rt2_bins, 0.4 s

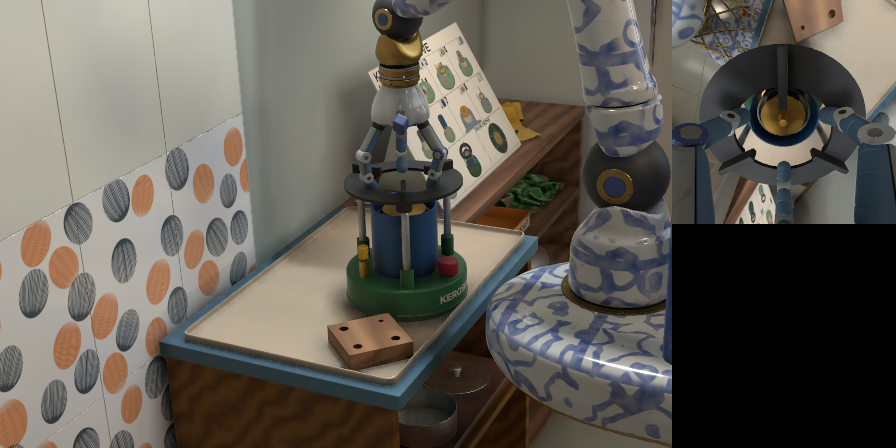R 419 -65 1008, 1 -2 -100, 100 -7 1, 84, tips 0 -49 147, 44 25 147, -43 25 147. Base. Camera -292 1380 1610, 46 -80 -39, -88 -48 -6

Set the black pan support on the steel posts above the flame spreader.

0 129 128 121 127 127 128 0 128 128 128 128 128 128 128 128 128 128 128 128
